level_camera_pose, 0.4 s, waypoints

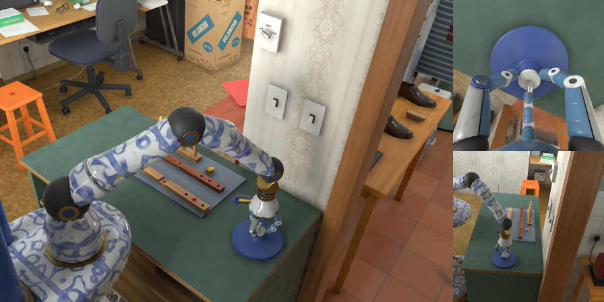R 186 1053 953, -1 100 0, 55 0 84, 42, tips 0 -29 147, 25 15 147, -26 14 147. Base. Camera 1114, 5 61 79, 100 -8 0
R546763488499600500555500584042t500500500i500500500m500500500 B500500500

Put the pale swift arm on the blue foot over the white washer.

R547762488499600500555500584048t500495500i504502500m497502500
